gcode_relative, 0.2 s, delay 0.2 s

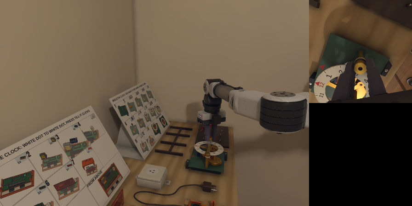R 761 -68 887, 0 0 -100, -68 -74 0, 19. Base. Camera 570 791 1305, 45 -84 -29, -88 -47 -2

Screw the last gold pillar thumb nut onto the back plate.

G91 G1 X0.0 Y0.0 Z0.0 A0.0 B-0.1 C-0.3 S28.8
